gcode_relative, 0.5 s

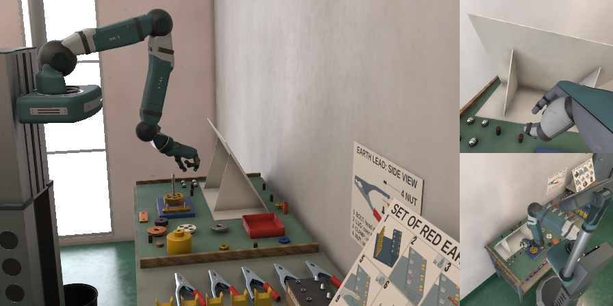R 427 237 124, 8 49 -87, 100 -6 5, 12, tips 15 28 125, 16 65 125, 6 44 75. Base. Camera 670 -1696 685, -5 97 -25, 100 5 -1

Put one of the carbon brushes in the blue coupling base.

G91 G1 X-0.3 Y0.2 Z-44.3
